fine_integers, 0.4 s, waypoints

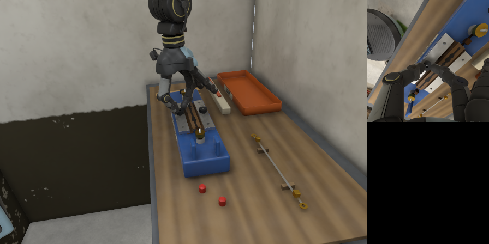R 645 26 114, 0 0 -100, 100 -2 0, 12, tips 0 -19 176, 30 125 157, 0 16 178, -30 125 157. Camera 193 -495 455, 57 65 -50, 72 -69 -7
64546,2642,11394,22363,22023,0,1181,0,-1872,17587,3034,12470,15696,0,1639,17764,-3034,12484,15691

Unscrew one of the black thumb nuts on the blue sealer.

64508,2630,11059,11705,29132,23,1187,0,-1869,17631,3034,12509,15679,0,1639,17864,-3034,12509,15679
